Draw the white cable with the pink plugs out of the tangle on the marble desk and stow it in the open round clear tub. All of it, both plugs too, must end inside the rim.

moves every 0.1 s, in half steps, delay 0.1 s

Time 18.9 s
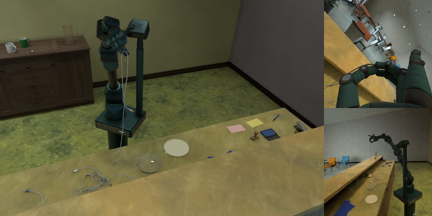C535 R468641570539520410456418463000t500489628i535585643m512500630r488501631l465587641

R578500541502488499500
R570502529502492499500
R563500531502494499500
R559500526
R552500526
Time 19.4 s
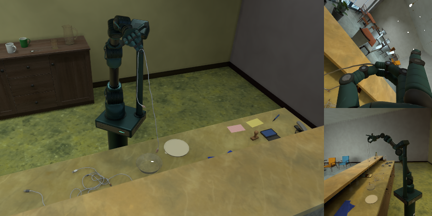C535 R485641578545521413459419459000t500489628i535585642m512500630r488501631l465587641

R547500522
R538500518
R534500515
R527500515
R519500510
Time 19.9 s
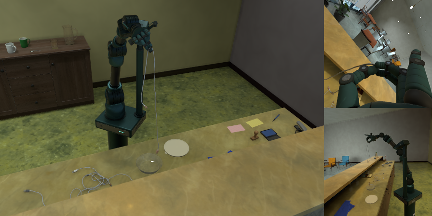C535 R495641583545521413459419459000t500489628i535585642m512500630r488501631l465587641

R513500506
R508500502
R505500501
hold
hold
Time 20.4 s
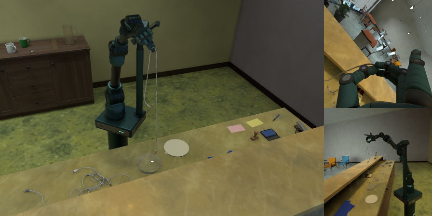C535 R497641584545521413459419459000t500489628i535585642m512500630r488501631l465587641

hold
hold
hold
hold
hold
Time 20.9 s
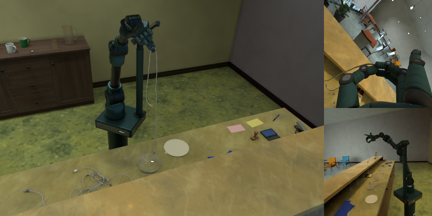C535 R497641584545521413459419459000t500489628i535585642m512500630r488501631l465587641

hold
hold
hold
hold
hold
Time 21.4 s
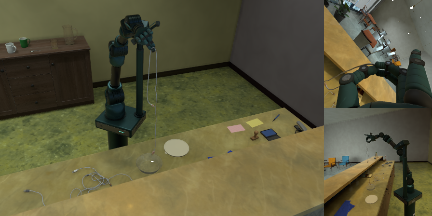C535 R497641584545521413459419459000t500489628i535585642m512500630r488501631l465587641

hold
hold
hold
hold
hold
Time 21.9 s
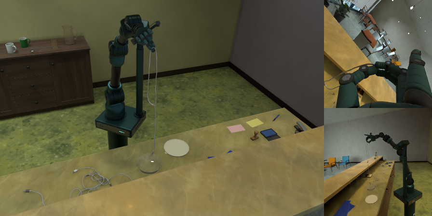C535 R497641584545521413459419459000t500489628i535585642m512500630r488501631l465587641

hold
hold
hold
hold
hold
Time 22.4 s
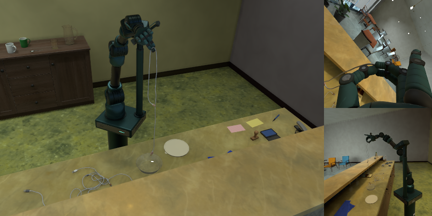C535 R497641584545521413459419459000t500489628i535585642m512500630r488501631l465587641

hold
hold
hold
hold
hold
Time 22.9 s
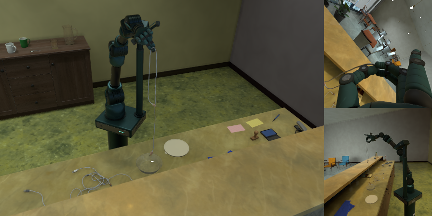C535 R497641584545521413459419459000t500489628i535585642m512500630r488501631l465587641

hold
hold
hold
Ri500503498
hold
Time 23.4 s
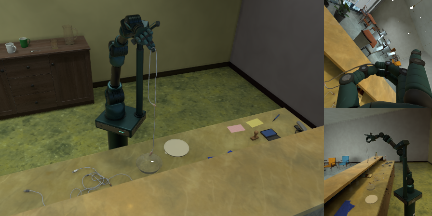C535 R497641584545521413459419459000t500489628i535585642m512500630r488501631l465587641

hold
R498512497
R495528491501500502500
R489554485506502506500
R488578484512502509500
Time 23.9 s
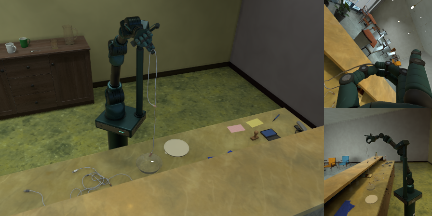C535 R496647582544523413460419458000t500489628i535585642m512500630r488501631l465587641

R491594489521502513500
R496602498530500517500
R507600517537498516500
R516594532540498514500
R529584548539496512500
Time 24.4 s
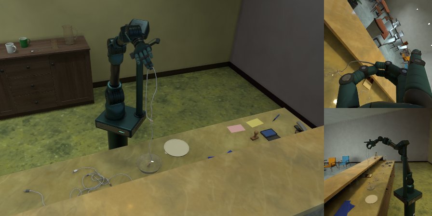C535 R496671584540549423469427438000t500489628i535585642m512500630r488501631l465587641

R535580558539496512500
R529576564540496514500
R519578565541496516500
R491578561541498520500
R465574556538500522500
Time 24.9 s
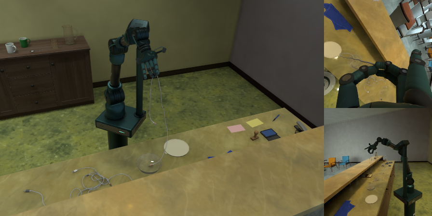C535 R501692600534577445480449416000t500489628i535585642m512500630r488501631l465587641

R448572550536500523500
R437572543531502522500
R435576523524502518500
R437578503516500516500
R446580471509500511500
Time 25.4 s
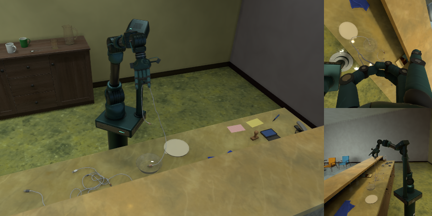C535 R486712608519592465486467407000t500489628i535585642m512500630r488501631l465587641

R455574445502502508500
R466572425
R481568421499500505500
R506572425499500503500
R533576437
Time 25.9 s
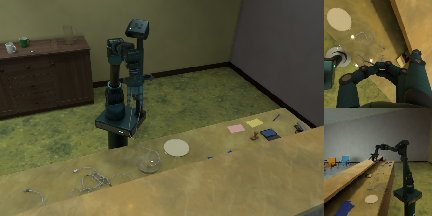C535 R480730592515593466487468406000t500489628i535586642m512500630r488501631l465587641

R556574452501500497500
R572570464
R580568471500500496500
R582568474500498496500
R578570472499490498500
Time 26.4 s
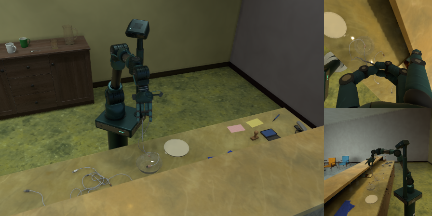C535 R497748582517593467486469406000t500489628i535586642m512500630r488501631l465587641

R577572470498482501500
R574574476498476504500
R575574490497470506500
R571572515497470506500
R567568540496474505500
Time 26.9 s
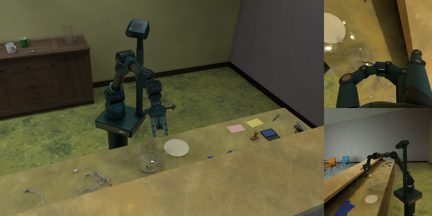C535 R516767579520593469508467406000t500489628i535586642m512500630r488501631l465587641

R560564560497476502500
R549564571499476503500
R522566575499474505500
R494566575498472508500
R462566567497472511500
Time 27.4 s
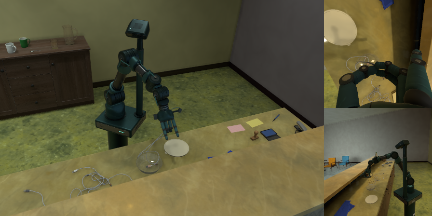C535 R524786598522593472533466412000t500489628i535586642m512500630r488501631l465587641

R440564552497474511500
R419558532498476513500
R408552516498476513500
R403544500498480513500
R398540491495482512500
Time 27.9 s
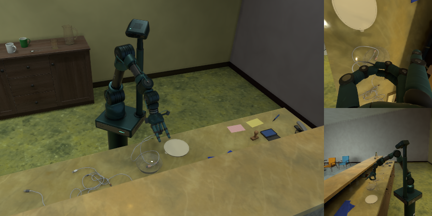C535 R505798604519594473552467421000t500489628i535586642m512500630r488501631l465587641

R400538481496484514500
R400538478496482514500
R407544470497476515500
R419552463498468517500
R445564448497456520500
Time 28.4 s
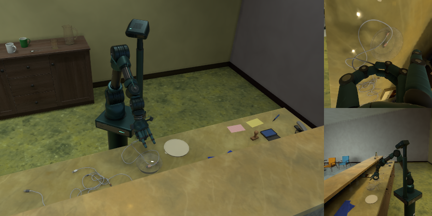C535 R481809597513596473570472434000t500489628i535586642m512500630r488501631l465587641

R479568438497446520500
R527562446498444517500
R564550459500450512500
R586538474499458505500
R589532479497464499500
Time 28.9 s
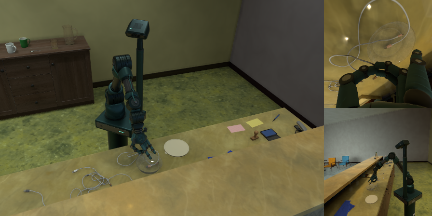C535 R488823585512597478594482471000t500489628i535586642m512500630r488501631l465587641

R588530485498464492500
R582532486498462488500
R565536488497458483500
R543542491499456482500
R514540497500460488500
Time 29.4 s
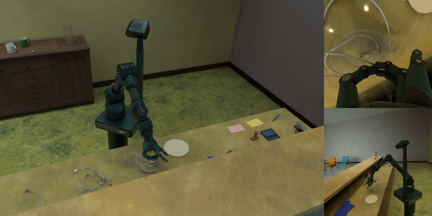C535 R507832582528594483596472505000t500489628i535586642m512500630r488501631l465587641

R496534505500468496500
R486522508499478498500
R483518507502486499500
R481514506502490499500
R482512505500490500500
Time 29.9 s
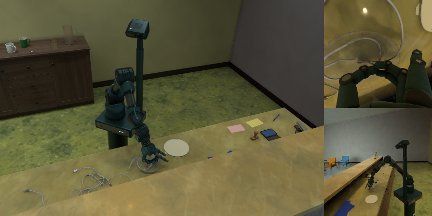C535 R504838584533594489593470523000t500489628i535586642m512500630r488501631l465587641

R490506503
hold
hold
hold
hold
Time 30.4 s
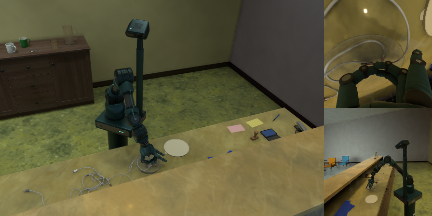C535 R503839584533594490592470526000t500489628i535586642m512500630r488501631l465587641

hold
hold
hold
hold
Ri500503498
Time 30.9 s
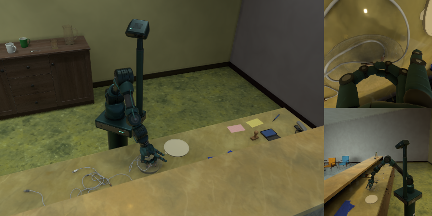C535 R503839584533594490592470526000t500489628i535586642m512500630r488501631l465587641

Rt500505497i500504497m500497498r500496497l500504497
Rt500493501m500512502r500512501l500508494
Rt500479504i500511492m500528504r500528503l500514489
Rt500474504i500517486m500533503
Rr500523502l500511491
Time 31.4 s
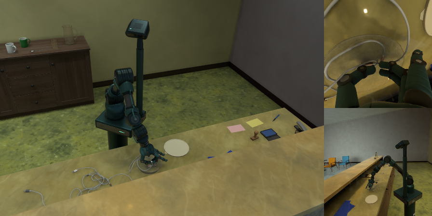C535 R503839584533594490592470526026t500478631i535593637m512521634r488521633l465594636

Rt500486501i500510491r500513500
Ri500507494l500506495
Ri500504496
Rt500498500i500504496
Ri500502498
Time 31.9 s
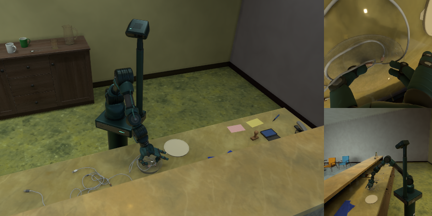C535 R503839584533594490592470526052t500464631i535601630m512534633r488534634l465601630

Ri500501499
Rl500501499
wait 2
R499490498
R500478496
R501458493
R502444492
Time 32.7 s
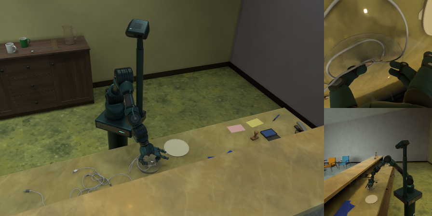C535 R503836584533594490592470526052t500464631i535602629m512534633r488534634l465601630

R501434490501498502500
R500436496499492503500t500502497m500498497r500498497
R492446514493470508500t500505497m500494497r500495497
R482462533490446515500t500509498m500491498r500492498
R477476548488432519500t500510499m500489500r500490499
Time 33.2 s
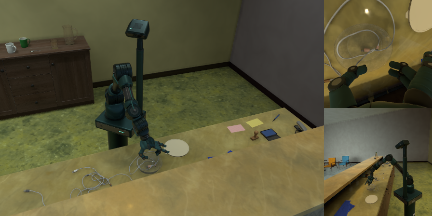C535 R502821584531595492589475539046t500467629i535602629m512531631r488531631l465601630

R473486554487426521500m500489500r500489500
R475496558487424521500t500507500m500495500r500495500
R474504556489422520500t500504500m500495500r500495500
R473512554490420519500t500502500
R475518553493420520500t500502500
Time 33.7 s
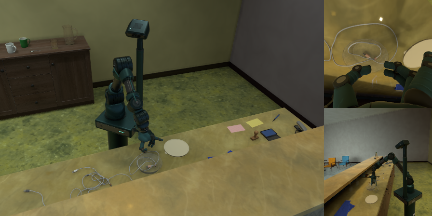C535 R495820598518598497548494588026t500476629i535602629m512520631r488520631l465601630

R477526552496422518500t500503500
R478530550498424517500t500501499m500498499r500498499l500501499
R479528544498432517500t500504497i500496503m500496498r500496498l500499501
R484524537499444514500t500500499i500501500m500500499r500499500l500501499
R489516525499462510500t500503499i500499501m500499500r500498500l500500499
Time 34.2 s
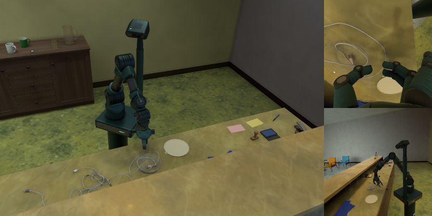C535 R489826610503600500486500599020t500478628i535601630m512516630r488516630l465601631

R493510516499476505500t500501501i500502498m500502501r500502501l500502498
R497504506499488503500l500503497
Ri500501499
hold
Rl500503497
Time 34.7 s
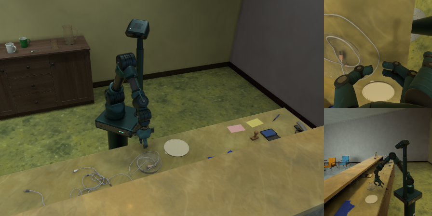C535 R487828613500600500471500596020t500480628i535603629m512517630r488518630l465600632

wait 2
R500502500500504500500t500498500m500503500r500502500l500503498
R501506502500508500500r500503500
R504512502500516500500l500503497
R505516504500524500500
R505522504500530500500
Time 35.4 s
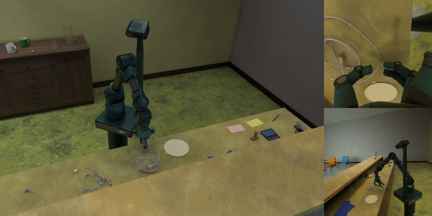C535 R488830613500600500481500598024t500478628i535602629m512520630r488521630l465602630

R505524504500534500500
R506528506500538500500
R506528506500538500500
R506528506500538500500
R506526506500538500500
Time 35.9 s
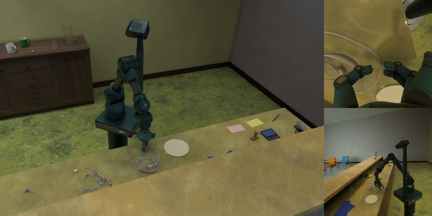C535 R489837615500600500513500599025t500478628i535602629m512520630r488521630l465603629

R506526506500538500500
R506528503500536500500
R504534502500526500500
R504540502499516498500
R501538502
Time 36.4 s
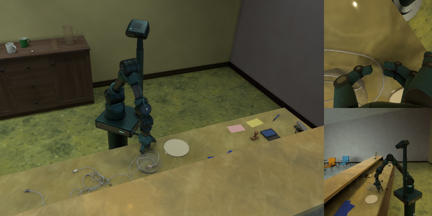C535 R491845616500600500538500592025t500478628i535602629m512520630r488521630l465603629

R500526500500502500500
R498514501
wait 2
Rt500504501m500497501r500497501
Rt500506500m500496500r500496500
Rm500496500r500496500
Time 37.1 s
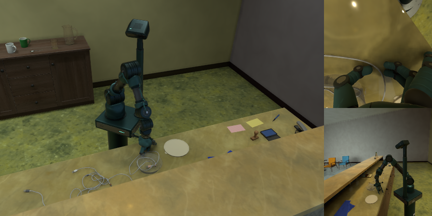C535 R491848616500600500539500592023t500479628i535602629m512519630r488520630l465603629

Rm500495500r500495500
Rm500496500r500496500
R500502500t500502501m500496501r500496501
Rt500503500m500496500r500496500
Rt500503500m500495500r500495500
